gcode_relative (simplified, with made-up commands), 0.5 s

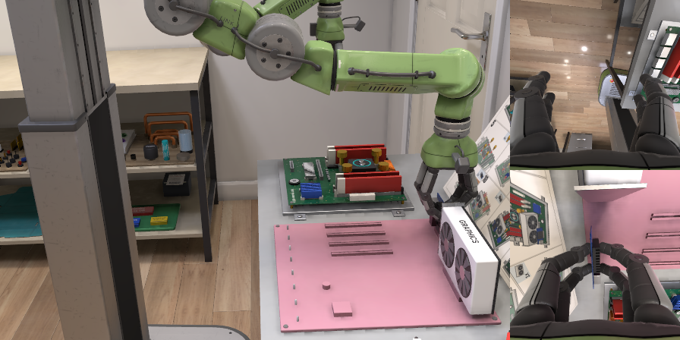R 623 -180 57, -1 0 -100, -100 -7 1, 6, tips 18 -10 145, 18 12 146, -18 12 146, -18 -10 146. L 435 356 168, 0 0 -100, 13 -99 0, 126, tips 18 74 147, 18 -74 147, -18 -74 147, -18 74 147. Base. Camera 368 -1186 588, -8 91 -41, 100 7 -4

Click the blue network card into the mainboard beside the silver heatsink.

T1 G91 G1 X-2.5 Y2.0 Z21.6 A0.0 B0.0 C0.0 S0.0
